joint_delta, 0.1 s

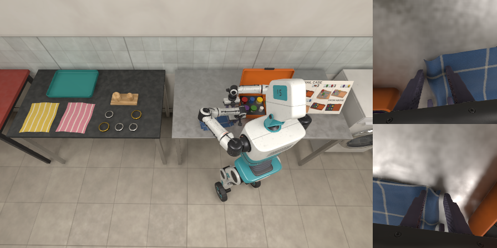R joints 81 9 -99 67 98 -79 -112, 467 -3 16, -20 8 -98, -18 -98 -5, 38. L joints 82 15 -106 111 64 -79 91, 377 13 15, 21 0 -98, 19 98 4, 48. Torso joints 387. Base. Camera -288 673 1530, 45 -17 -87, -36 -93 -1

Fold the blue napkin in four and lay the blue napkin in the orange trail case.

R499498500497499500498495 L498499497501493501504489 B500500500
